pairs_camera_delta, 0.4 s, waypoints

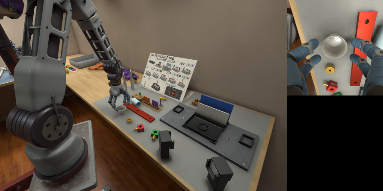R -144 60 819, 7 85 52, 72 -41 57, 61, tips 18 -39 147, 18 39 147, -18 39 147, -18 -39 147. Base. Camera 1291, -6 -85 -52

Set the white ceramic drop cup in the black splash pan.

position x=+2 y=+19 z=+10 rotation rx=-0.2 ry=-0.2 rz=+0.4 grip=-18 thumb thumb_x=+0 thumb_y=+11 thumb_z=+0 index index_x=+0 index_y=-11 index_z=+0 middle middle_x=+0 middle_y=-11 middle_z=+0 ring ring_x=+0 ring_y=+11 ring_z=+0 | base forward=+0 left=+0 turn_left=+0.0
